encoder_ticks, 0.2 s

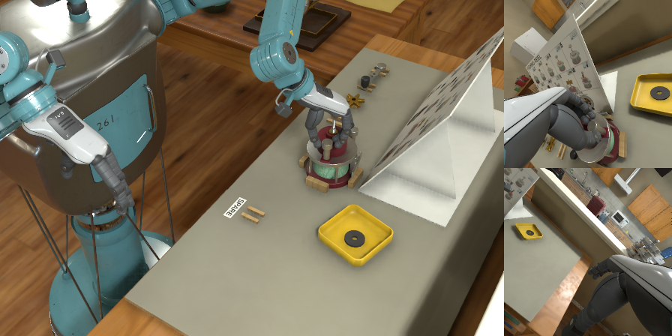R joints 141 69 -83 119 -85 98 -130, 432 -305 316, 0 0 -100, 100 0 0, 96, tips 15 -12 123, 21 106 124, 4 106 125. L joints 127 23 -112 97 78 -91 114, 576 153 135, 0 -1 -100, -73 -68 0, 24, tips 15 -28 124, 24 -67 126, 6 -66 126. Torso joints 222. Base. Camera 993 -702 944, -42 60 -68, 83 55 -3
3652,2834,1109,3397,1084,3164,567,96,15,-12,123,21,106,124,4,106,125,3492,2312,775,3152,2932,1016,3345,24,15,-28,124,24,-67,126,6,-66,126,222,0,0,2048

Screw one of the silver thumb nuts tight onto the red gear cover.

3654,2832,1111,3396,1086,3166,569,96,15,-12,123,21,106,124,4,106,125,3490,2237,755,3054,3015,930,3486,24,15,-27,124,24,-66,126,6,-66,125,222,0,0,2048
